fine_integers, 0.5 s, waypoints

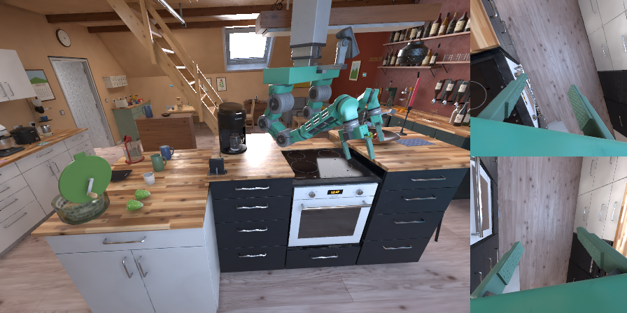R 461 -251 357, 42 0 -91, 86 -30 40, 104. L 462 81 356, 42 0 -91, 27 -95 12, 78. Base. Camera 689 -1192 753, -69 59 -42, 66 75 -4
46107,-25051,35710,22928,16778,5042,10400,46164,8054,35596,29751,4569,6568,7776,0,0,0

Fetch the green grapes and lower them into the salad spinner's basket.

46112,-25043,35716,22929,16780,5044,10400,40817,26136,35198,29493,8527,5356,8076,-8,30,4
